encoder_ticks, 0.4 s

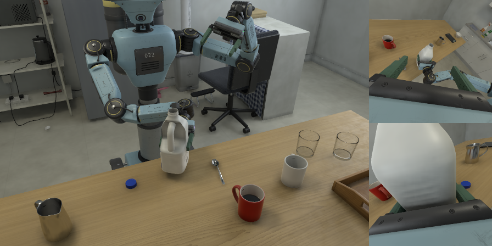R joints 54 -1 -69 76 -31 -101 -95, 594 -50 120, 82 -53 -19, -55 -84 -2, 93. L joints 70 41 -17 110 -89 89 17, 457 178 424, 48 -74 -48, -74 -63 22, 110. Torso joints 172. Camera 1426 -319 784, -79 29 -54, 36 93 -2
2657,2034,1260,2910,1690,895,967,93,2848,2518,1852,3303,1037,3061,2246,110,172

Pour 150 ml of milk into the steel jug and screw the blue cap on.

2658,2060,1267,2929,1689,916,971,83,2847,2519,1854,3306,1038,3061,2248,110,172
